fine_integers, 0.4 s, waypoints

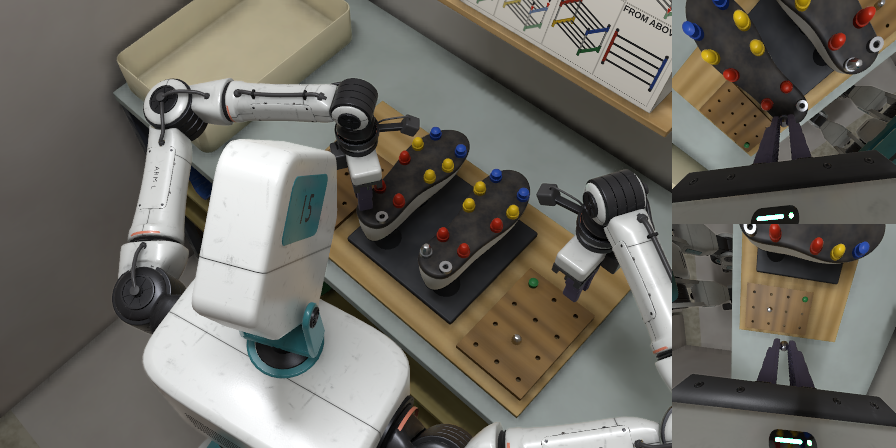R 420 -288 223, 0 0 -100, 97 -24 0, 15. L 427 104 183, 0 0 -100, -73 -68 0, 16. Base. Camera -190 -328 1344, 40 33 -85, 52 -85 -8
42010,-28815,22308,-24736,-19319,-39,1547,42719,10392,18251,-28794,12483,-53,1581,0,0,0

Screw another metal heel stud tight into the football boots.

42008,-28823,22275,-24739,-19316,-35,0,42725,10409,18263,-28643,12835,-56,2696,0,-1,-1
